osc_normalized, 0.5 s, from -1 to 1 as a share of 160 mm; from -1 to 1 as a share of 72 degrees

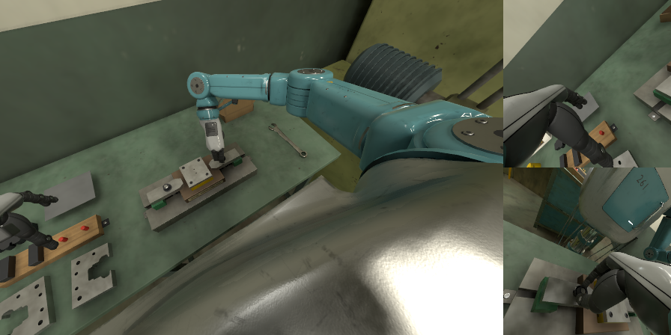R 430 -133 960, -1 0 -100, -89 45 0, 5, tips 14 33 123, 16 62 124, 7 44 67. L 424 295 1051, 0 0 -100, -100 0 0, 96, tips 15 12 123, 21 -106 124, 4 -106 125. Base. Head -34 59. Camera 96 -37 1441, 42 -28 -86, -55 -83 0

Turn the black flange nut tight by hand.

[0.003, -0.006, -0.003, -0.004, -0.002, -0.817, 1.00, 0.000, 0.000, 0.000, 0.000, 0.000, 0.000, 0.001, 0.007, -0.020, 0.000, 0.000, 0.000, 0.000, 0.000, 0.000, -1.00, 0.000, 0.000, 0.000, 0.000, 0.000, 0.000, 0.000, 0.000, 0.000, 0.000, 0.000, 0.000, 0.000, 0.000]
